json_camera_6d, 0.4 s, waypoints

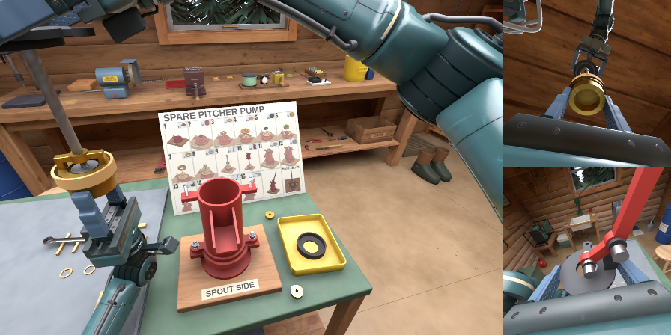R -228 -130 220, -88 47 -2, -30 -53 80, 92. L -229 25 334, -1 -82 -57, -16 -56 81, 58. Base. Head -11 34. Camera 508, 0 -82 -57
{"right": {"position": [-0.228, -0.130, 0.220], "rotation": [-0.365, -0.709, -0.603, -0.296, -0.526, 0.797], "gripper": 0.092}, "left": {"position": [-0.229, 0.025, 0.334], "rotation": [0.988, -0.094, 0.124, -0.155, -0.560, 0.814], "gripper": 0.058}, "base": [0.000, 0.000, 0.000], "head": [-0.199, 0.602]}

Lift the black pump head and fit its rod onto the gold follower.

{"right": {"position": [-0.227, -0.132, 0.217], "rotation": [-0.356, -0.707, -0.611, -0.296, -0.534, 0.792], "gripper": 0.083}, "left": {"position": [-0.228, 0.026, 0.334], "rotation": [0.986, -0.090, 0.137, -0.164, -0.554, 0.816], "gripper": 0.073}, "base": [0.000, 0.000, 0.000], "head": [-0.198, 0.601]}
